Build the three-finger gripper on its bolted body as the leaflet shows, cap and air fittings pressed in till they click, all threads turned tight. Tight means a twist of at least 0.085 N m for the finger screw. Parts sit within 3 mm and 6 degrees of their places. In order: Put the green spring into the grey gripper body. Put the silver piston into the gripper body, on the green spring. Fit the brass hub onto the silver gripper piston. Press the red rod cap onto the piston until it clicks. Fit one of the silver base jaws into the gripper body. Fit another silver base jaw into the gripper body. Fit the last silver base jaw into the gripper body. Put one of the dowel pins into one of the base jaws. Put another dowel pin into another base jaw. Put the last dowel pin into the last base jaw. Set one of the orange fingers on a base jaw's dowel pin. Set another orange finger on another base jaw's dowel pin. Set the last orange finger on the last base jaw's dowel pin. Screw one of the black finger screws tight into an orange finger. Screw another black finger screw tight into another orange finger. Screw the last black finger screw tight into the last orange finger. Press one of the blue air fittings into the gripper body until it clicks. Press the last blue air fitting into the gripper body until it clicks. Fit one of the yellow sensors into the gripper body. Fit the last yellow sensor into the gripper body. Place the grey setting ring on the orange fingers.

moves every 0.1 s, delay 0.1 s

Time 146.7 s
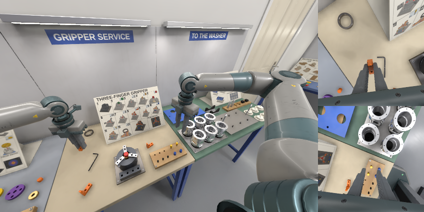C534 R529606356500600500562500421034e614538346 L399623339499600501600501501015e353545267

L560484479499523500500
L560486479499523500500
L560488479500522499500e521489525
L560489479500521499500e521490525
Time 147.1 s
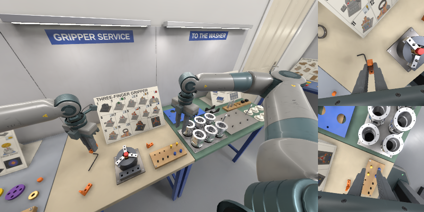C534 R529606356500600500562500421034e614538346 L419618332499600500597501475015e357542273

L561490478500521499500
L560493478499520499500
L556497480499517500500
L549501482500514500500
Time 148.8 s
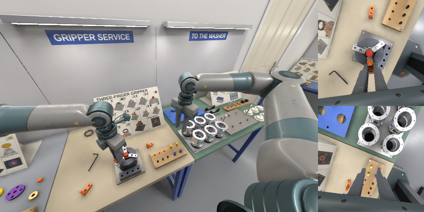C534 R529606356500600500562500421034e614538346 L452619321500600500581500442015e374541291

L499504499
L499504499
L499504499
L500505499
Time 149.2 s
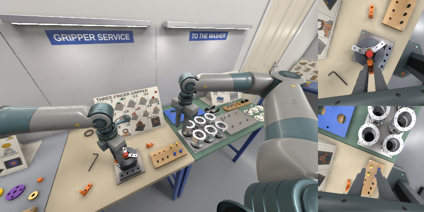C534 R529606356500600500562500421034e614538346 L452621321500600500581500442015e374542291

L500505499
L500504499
hold
hold
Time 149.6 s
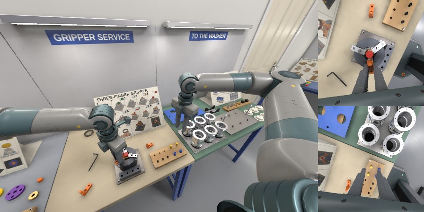C534 R529606356500600500562500421034e614538346 L452623322500600500581500442015e374544291

hold
L500500498500500500519
hold
hold
hold
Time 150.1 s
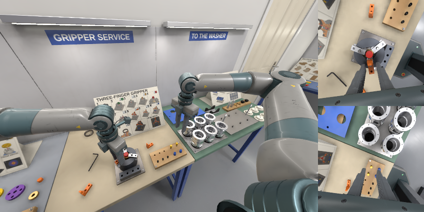C534 R529606356500600500562500421034e614538346 L452623321500600500581500442034e374544291

L499493499e500492499
L499482499e500486498
L496468496501498500500
L490456492501495500500
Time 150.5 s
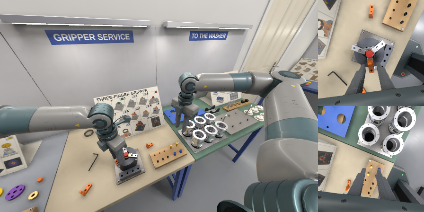C534 R529606356500600500562500421034e614538346 L452620321500600500581500442034e374542291

L478460484500492500500
L465476476500490500500
L456498471499489500500e461501460
L453517469500489500500e461512458
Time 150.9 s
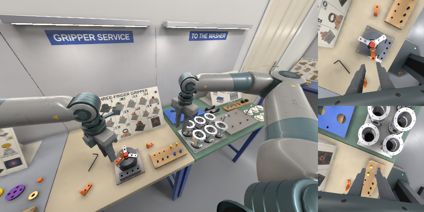C534 R529606356499600500562500421034e613538346 L444609316500600501586501449034e368534284

L454529470499488500500e462520458
L457536470499489500500e466525459
L461538473499489500500e471527462
L465537475500491500500e476525464
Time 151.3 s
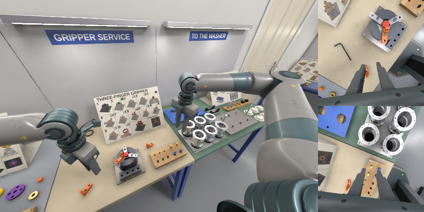C534 R529606356500600500562500421034e614538346 L429618307500600500592500461034e355539270

L471533480500492500500
L478526485
L486517490500497501500
hold
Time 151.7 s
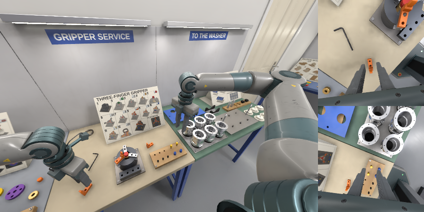C534 R529606356500600500562500421034e614538346 L420629301501600500595500469034e348547259

L498502497
hold
hold
hold
L500509499
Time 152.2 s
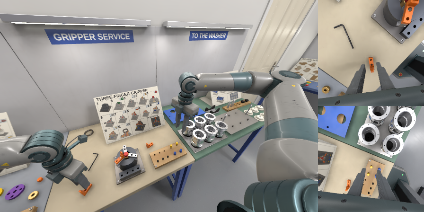C534 R529606356500600500562500421034e614538346 L419630300500600500595500470034e347548257

L501519499
L501527499500499500500
L501527499
L500523499
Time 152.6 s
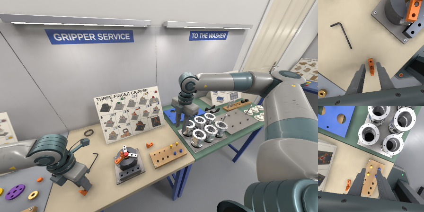C534 R529606356500600500562500421034e614538346 L419636300499600500596500470034e347551258

L500519499
L500511499
hold
hold
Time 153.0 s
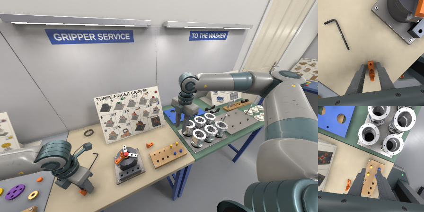C534 R529606356500600500562500421034e614538346 L419643300500600500596500471034e347556258

hold
L500499499501500500466
hold
hold
hold
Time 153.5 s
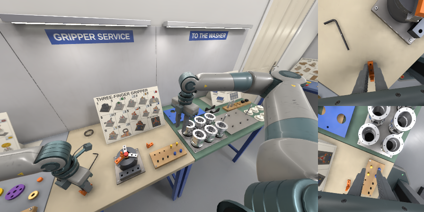C534 R529606356500600500562500421034e614538346 L419643300500600500596501471015e347557258

L500497499
L501487501500498500500
L504475503500495500500
L510461510500490500500e507475513
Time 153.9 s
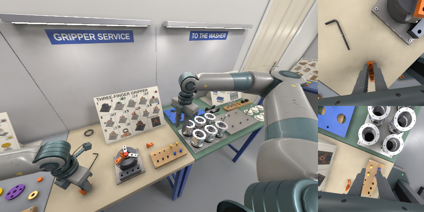C534 R529606356500600500562500421034e614538346 L419641300500600501596501472015e347556258

L518453518499486500500e513469523
L525450527500483499500e521467532
L530453532499481500500
L534457536500480500500
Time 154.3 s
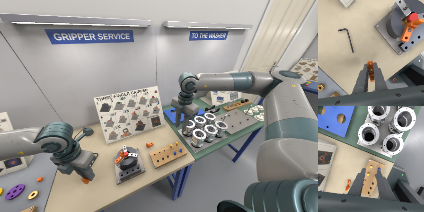C534 R529606356500600500562500421034e614538346 L425626307500600500599500488015e351547264

L537462538500479500500
L538467540501479499500
L540471543501479499500e540481541
L541480545501479499500e543485541
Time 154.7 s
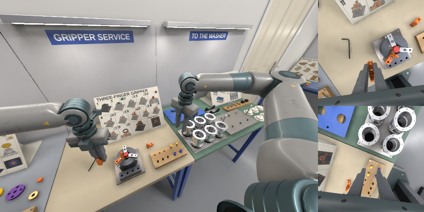C534 R529606356500600500562500421034e614538346 L437614320500600500599500512015e362539278

L541489545501480500500
L536505539501482500500
L529518531501486500500
L517525518501490499500
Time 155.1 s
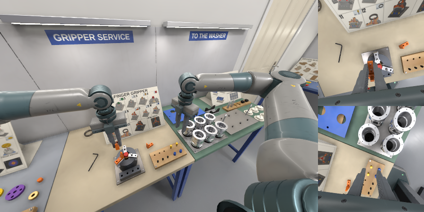C534 R529606356500600500562500421034e614538346 L450611335499600499594501535015e376535291

L508523509501494499500
L502515501
hold
hold
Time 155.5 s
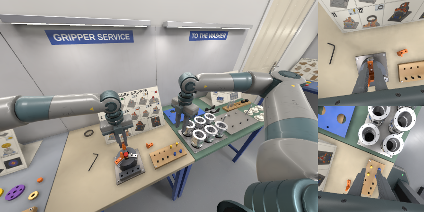C534 R529606356500600500562500421034e614538346 L454618338500600500591500541015e381540296

L499500499
hold
hold
hold
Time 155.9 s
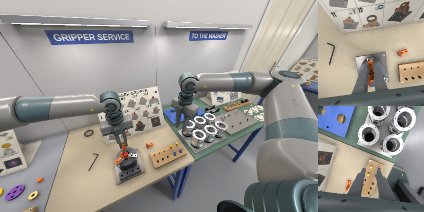C534 R529606356500600500562500421034e614538346 L454619338500600500591500541015e380540296

hold
hold
L499499498
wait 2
L500500498
L500502498
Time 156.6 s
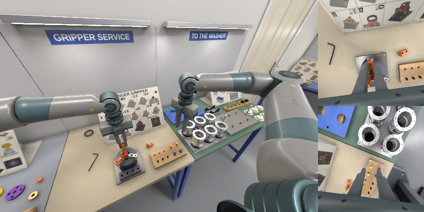C534 R529606356500600500562500421034e614538346 L454619338500600500591500541015e380540296

L501503498
L500504498
L500504499
L499505499
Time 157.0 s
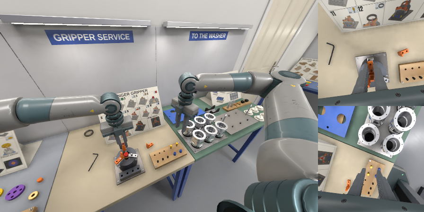C534 R529606356500600500562500421034e614538346 L454620338500600500591500541015e380541296

L499505499
L499505499
L499505499
L500504499
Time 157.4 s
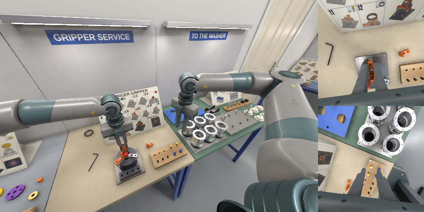C534 R529606356500600500562500421034e614538346 L454622338500600500591500541015e380542296

L500504498
hold
hold
hold
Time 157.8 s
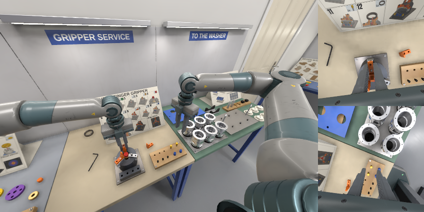C534 R529606356500600500562500421034e614538346 L454623338500600500591500541015e380543296

L499500499500500500539
hold
hold
hold
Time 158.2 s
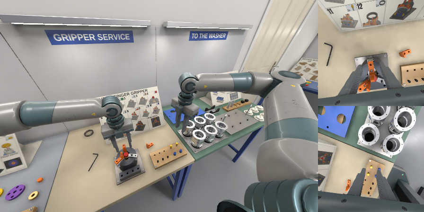C534 R529606356500600500562500421034e614538346 L454623338500600500591500541054e380543296

L500492498
L500481498
R493501499 L497465496
R482504498 L492451494e494469490
